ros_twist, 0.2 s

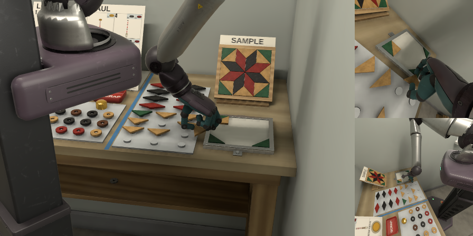R 400 13 27, -4 3 -100, 74 -67 -5, 16, tips 17 24 106, 17 68 108, 6 43 69, -10 41 62, -21 40 56. Base. Camera -315 -735 608, 57 68 -46, 76 -65 0

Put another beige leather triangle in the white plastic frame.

twist: {linear: {x: 0.102, y: -0.080, z: -0.008}, angular: {x: 0.02, y: 0.02, z: 1.15}}
gripper: {position: 0.014}
thumb: {thumb_x: 0.000, thumb_y: 0.000, thumb_z: 0.000}
index: {index_x: 0.000, index_y: 0.000, index_z: 0.000}
middle: {middle_x: 0.000, middle_y: 0.000, middle_z: 0.000}
ring: {ring_x: 0.000, ring_y: 0.000, ring_z: 0.000}
little: {little_x: 0.000, little_y: 0.000, little_z: 0.000}
cmd_vel: {linear: {x: 0.000, y: 0.000}, angular: {z: 0.00}}
